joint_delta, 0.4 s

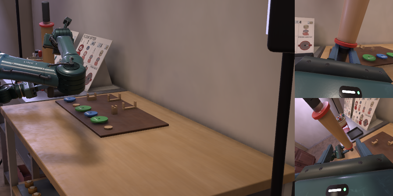R joints 58 71 -44 122 -90 36 13, 502 -180 290, 65 69 -30, 66 -72 -21, 72. L joints 23 0 -29 82 -76 16 -102, 591 -67 116, 69 -69 22, -66 -72 -21, 30. Torso joints 390. Base. Camera -820 -1267 508, 86 44 -25, 45 -89 0

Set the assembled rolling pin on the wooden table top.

R314487536562113304686500 L506523439532526488655488 B500500500
